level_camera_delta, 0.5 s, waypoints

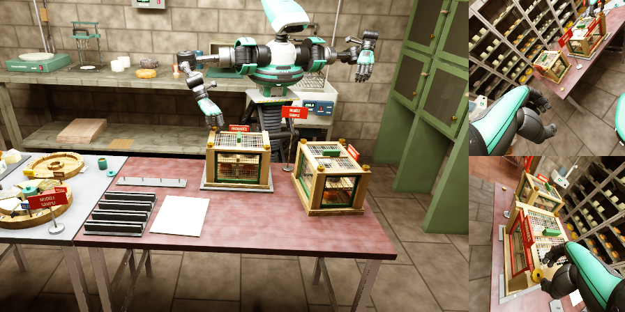R -73 559 1309, 0 100 0, 74 0 -67, 28, tips 10 30 123, 24 72 125, 6 73 126, -10 40 66, -22 39 60. L 640 382 1600, 0 100 1, 36 -1 93, 32, tips 15 -24 124, 21 -70 125, 4 -70 125, -13 -71 122, -28 -73 109. Base. Camera 766, 2 47 88, 100 -3 0

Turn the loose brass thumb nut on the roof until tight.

R499501519501500500509t505491502r500500500l500500500 L500500501500500500500t500500500i500499500m500500500r500500500l500501500 B500500500
